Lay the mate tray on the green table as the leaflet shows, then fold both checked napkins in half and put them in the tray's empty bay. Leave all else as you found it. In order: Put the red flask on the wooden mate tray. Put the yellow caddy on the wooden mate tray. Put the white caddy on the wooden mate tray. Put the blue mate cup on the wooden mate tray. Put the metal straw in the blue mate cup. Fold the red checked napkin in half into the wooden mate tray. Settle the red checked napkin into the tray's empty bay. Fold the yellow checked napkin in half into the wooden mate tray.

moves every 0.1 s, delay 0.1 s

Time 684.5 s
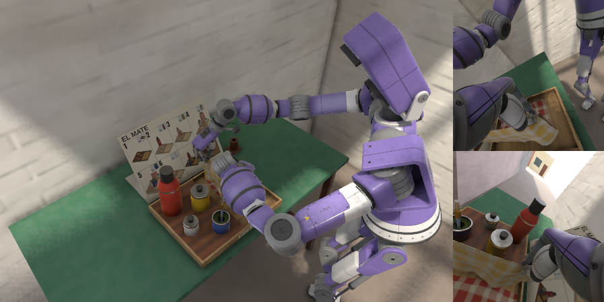C543 R482743493500600499412500453000t514535624i521546624m507547624r488547622e574698520 L520743458501600500447500415000t517466624i521453625m504458623r487453622e544696379

R495522500 L496521499
R504520507 L505520506
R511520511 L511518511
R513517513500501501500 L514517513500500500500
R515515514 L515515513
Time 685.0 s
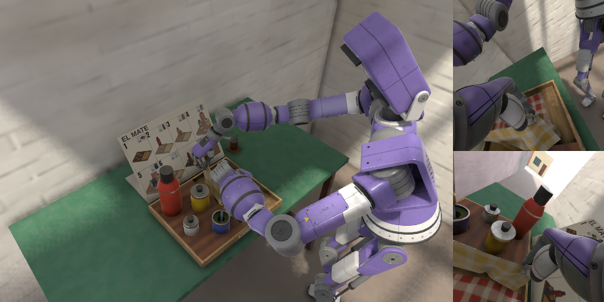C543 R484754496499600500411499454000t514535624i521546624m507547624r488547622e577703521 L522754461500600500446500416000t517466624i521453625m504458623r487453622e546701381

R516513514 L515513514
R516513514e515510517 L516513514
R516514514e514508516 L516513514
R515514514e514509514 L515514514
R514515513 L515514513
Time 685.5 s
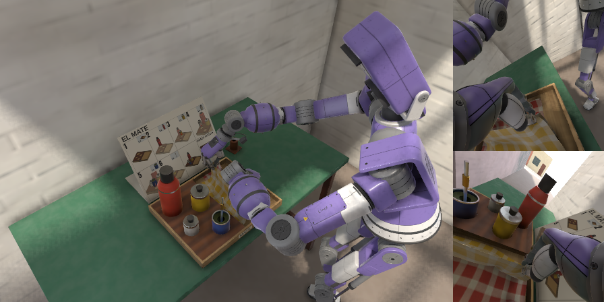C543 R492761504499600500411499454000t514535624i521546624m507547624r488547622e586709529 L530761469500600500446500416000t517466624i521453625m504458623r487453622e547706385

R514516513 L514515512
R514515512 L514515512
R512515511 L512515511
R510514510 L511514510
R509513509 L510514509
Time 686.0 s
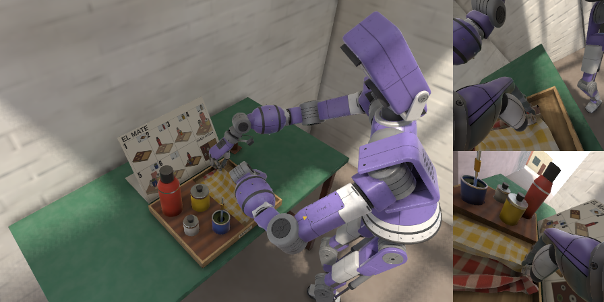C543 R499769510499600500411499454000t514535624i521546624m507547624r488547622e592714534 L537769475500600500446500416000t517466624i521453625m504458623r487453622e549711389

R509513509 L509513507
R508512508 L508512507
R507511506 L507511506e501503505
R504507504 L504507504
hold
